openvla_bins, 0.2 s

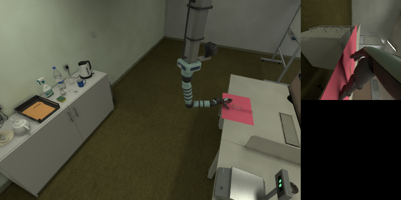R 965 66 2022, 76 63 18, 40 -66 63, 96, tips 14 -13 123, 26 105 125, 5 106 125, -16 106 122, -40 102 103. Base. Camera 1386, 0 -76 -65

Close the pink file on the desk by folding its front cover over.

128 128 128 128 128 128 255 129 129 128 128 128 128 128 128 128 128 128 128 128 128 128 128 128 128
